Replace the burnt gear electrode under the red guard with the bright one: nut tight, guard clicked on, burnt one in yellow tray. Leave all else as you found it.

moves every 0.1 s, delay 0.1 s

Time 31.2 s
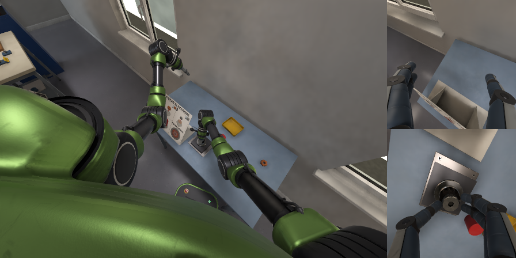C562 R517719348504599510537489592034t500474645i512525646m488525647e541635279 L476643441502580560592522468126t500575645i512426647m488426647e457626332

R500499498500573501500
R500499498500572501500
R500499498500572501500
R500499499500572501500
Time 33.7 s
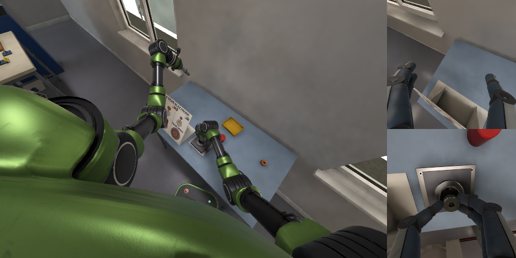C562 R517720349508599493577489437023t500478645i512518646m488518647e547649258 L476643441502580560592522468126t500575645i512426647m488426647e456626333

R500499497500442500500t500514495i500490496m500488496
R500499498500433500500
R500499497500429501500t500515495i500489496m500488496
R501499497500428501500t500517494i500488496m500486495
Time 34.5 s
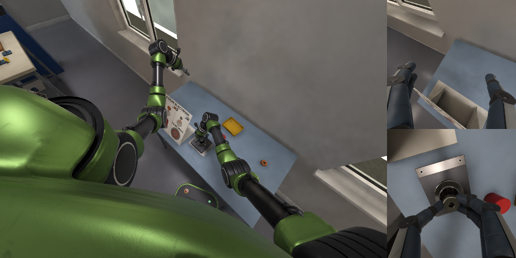C562 R517720348508599509569489572021t500479644i512517646m488517646e544639275 L476643441502580560592522468126t500575645i512426647m488426647e457626332

R502499498499428500500
R502498498499428500500
R502498498499428499500
R502499498500427499500
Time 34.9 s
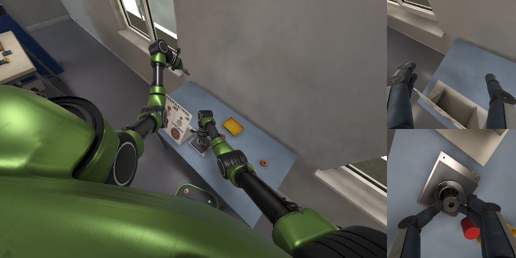C562 R517720348500599511506489599021t500479644i512517646m488517646e541634280 L476643441502580560592522468126t500575645i512426647m488426647e457626332

R502499499500427499500
R502499499500427499500
R502498499500428499500
R502498499500428499500
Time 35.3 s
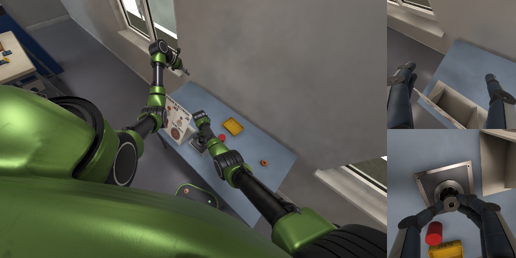C562 R517720349491599508425488565021t500479644i512517646m488517646e537635278 L476643441502580560592522468126t500575645i512426647m488426647e457626333

R502499499500428499500
R501499500500428499500
R501499499500428499500
R501499499500428499500i500485494
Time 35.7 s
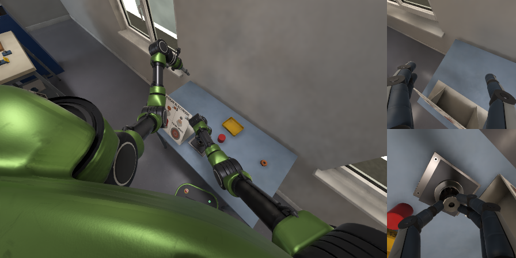C562 R517719349489599499401488492021t500479644i512517646m488517646e538641269 L476643441502580560592522468126t500575645i512426647m488426647e457626333

R501499499501427499500
R500499499501427499500
R500499499501429500500
R500499499501438500500
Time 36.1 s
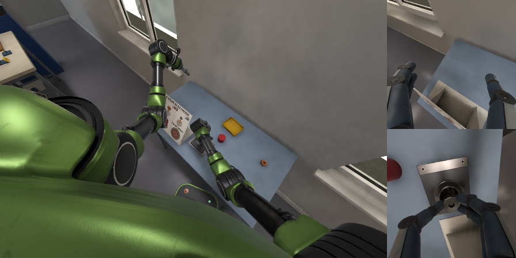C562 R517719349493599491438489423021t500479644i512517646m488517646e541647260 L476643441502580560592522468126t500575645i512426647m488426647e456626332

R500499499502450500500
R501498499502468500500
hold
R501499499
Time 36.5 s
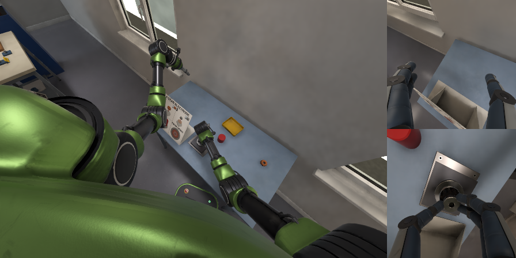C562 R517719349498599490476490404021t500479644i512517646m488517646e544649257 L476643441502580560592522468126t500575645i512426647m488426647e456626332

hold
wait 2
R501498499500500500500t500509497i500492497m500492497
R501498499500502500500t500501500i500499500m500499500
R501498499500512500500t500499500i500502500m500501500
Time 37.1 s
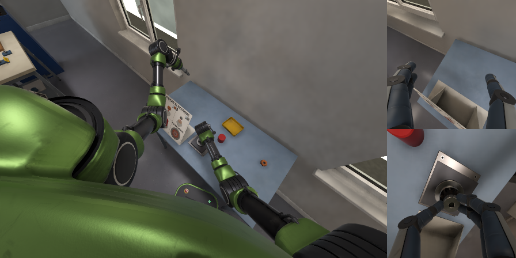C562 R517719349498599490478490403023t500478644i512518646m488518646e544649256 L476643441502580560592522468126t500575645i512426647m488426647e457626332

R501498499500525500500t500497500i500503500m500502500
R501498498500543500500t500496500i500503500m500503500
R501499498500558500500
R501498498500567500500i500502500
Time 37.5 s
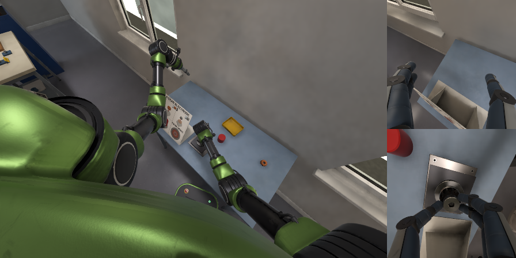C562 R517719349493599491443489419030t500474645i512521646m488521647e542647259 L476643441502580560592522468126t500575645i512426647m488426647e456626333

R502499498500571499500t500501500i500504500m500504500
R501498499500572499500t500501500
R501498499500572499500t500500501i500503500
R501498498500572499500
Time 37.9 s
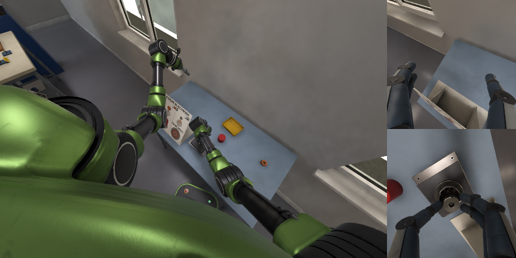C562 R517719348489599499402489484033t500474645i512524646m488525647e538642268 L476643441502580560592522468126t500575645i512426647m488426647e457626332

R502498497500572499500i500501500
R501498497499572499500
R501498497499572500500
R501498498499572500500
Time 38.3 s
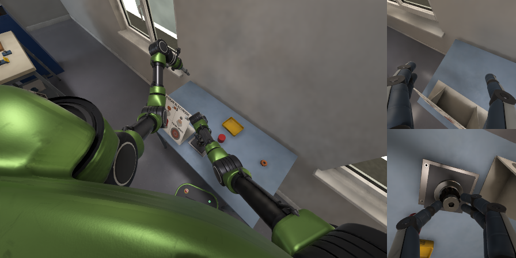C562 R517719348491599507421489560034t500474646i512525646m488525647e536636277 L476643441502580560592522468126t500575645i512426647m488426647e457626332

R501498498499572500500
R501498498499572500500
R500498498499572500500
R501498497499572500500
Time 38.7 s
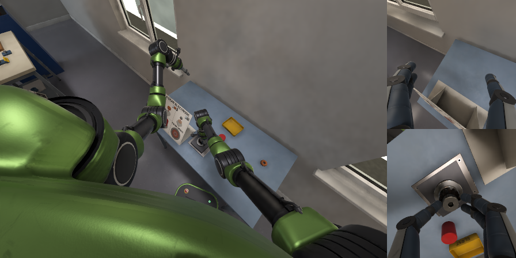C562 R517719348498599511478489597034t500474646i512525646m488525647e538633280 L476643441502580560592522468126t500575645i512426647m488426647e457626332

R500498497500572501500
R500499498500573501500
R500499498500573501500
R500499498500573501500
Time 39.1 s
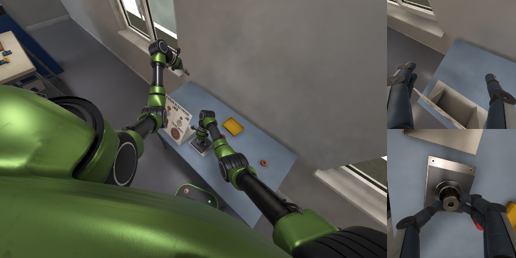C562 R517719349508599509563489577034t500474646i512525646m488525647e544638276 L476643441502580560592522468126t500575645i512426647m488426647e456626332

R500498498500572501500
R500498498500572501500
R500498499500572501500
R500499499501572501500
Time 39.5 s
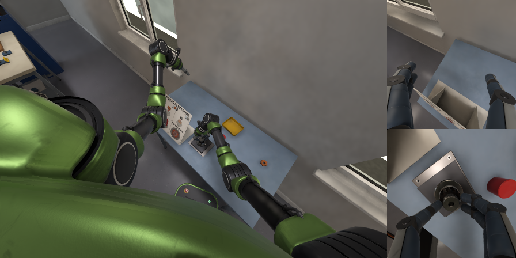C562 R517718348511599500599489507034t500474646i512525646m488525647e547645266 L476643441502580560592522468126t500575645i512426647m488426647e456626332

R500499499501570501500
R500499499501562501500
R500499499501550501500
R500499499501532500500
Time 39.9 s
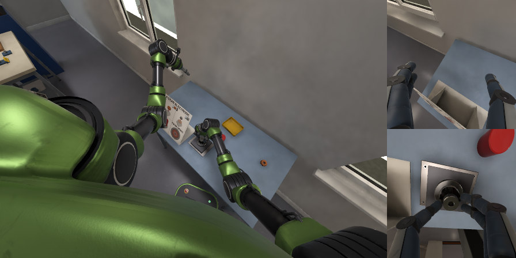C562 R517718349509599493583489446034t500474646i512525646m488525647e547648260 L476643441502580560592522468126t500575645i512426647m488426647e456626332

R500499499501517500500
R500499499
hold
hold
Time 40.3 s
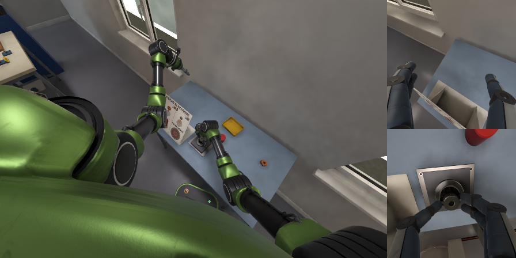C562 R517718349507599492570489429034t500474646i512525646m488525647e547649257 L476643441502580560592522468126t500575645i512426647m488426647e456626332

hold
R501500498t500505500i500495500m500494500
hold
R501501498t500505500
Rt500501500i500495500m500494500
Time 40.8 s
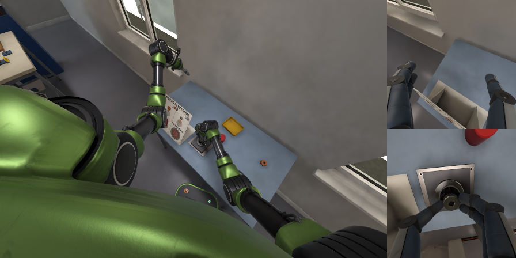C562 R517718349507599492570490429027t500477646i512522646m488521647e547649257 L476643441502580560592522468126t500575645i512426647m488426647e456626332

R501501499i500495500m500494499
R501501498m500499499
Rt500506498i500498499m500496498
R500502499501498500500t500515495i500493497m500491497
R500501499500488500500t500522491i500487495m500484495
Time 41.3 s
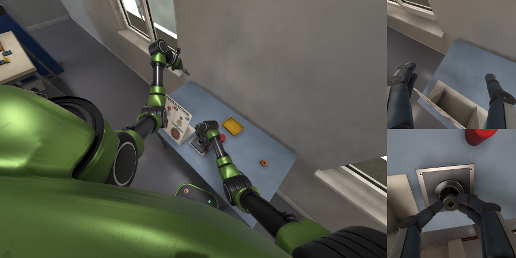C562 R517719349507599493570490429024t500477646i512518647m488519646e547649257 L476643441502580560592522468126t500575645i512426647m488426647e456626333

R500501498500474500500t500522491i500485495m500483494
R501500497500456500500
R501500497500442500500i500485494
R501500497500433500500
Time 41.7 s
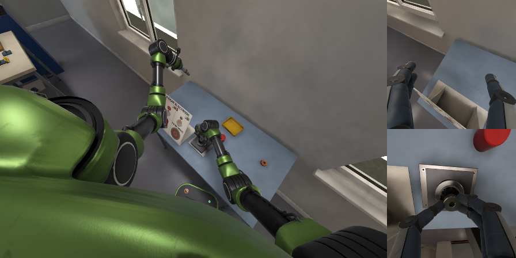C562 R517719349509599494584489447021t500480645i512518646m488518646e548648259 L476643441502580560592522468126t500575645i512426647m488426647e457626332

R501500497500429500500
R501500497500428501500
R502500498499428501500
R502500498499427500500
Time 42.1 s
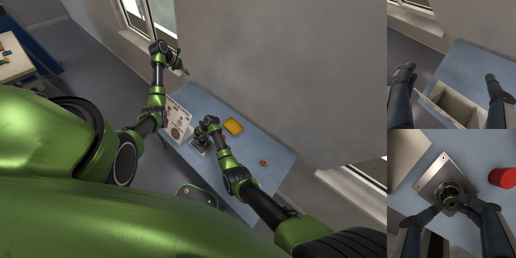C562 R517719348511599503597488519021t500480645i512518646m488518646e547644267 L476643441502580560592522468126t500575645i512426647m488426647e457626333

R502500498499427500500
R502500498499427500500
R502500498499428500500
R502500499499428499500
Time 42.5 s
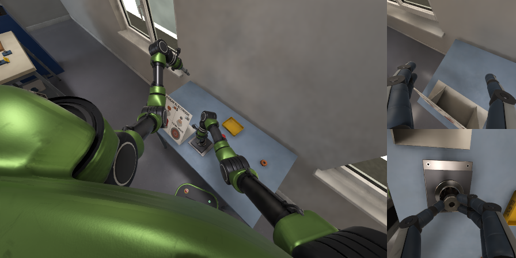C562 R517719349506599510553488584021t500479645i512518646m488518646e544638276 L476643441502580560592522468126t500575645i512426647m488426647e457626333

R502500499499427499500
R502500499499427499500
R502499499499427499500
R502500499500427499500
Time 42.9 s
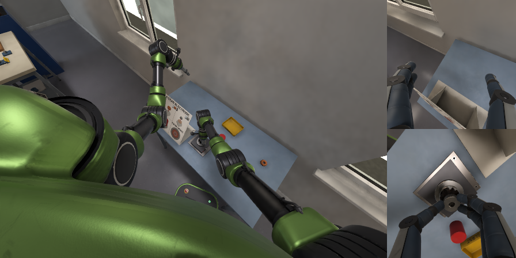C562 R517719349495599511467489594021t500479645i512518646m488518646e538633281 L476643441502580560592522468126t500575645i512426647m488426647e457626333

R502500500500427499500
R501500500501427498500
R501500500501427498500
R501500500501427499500
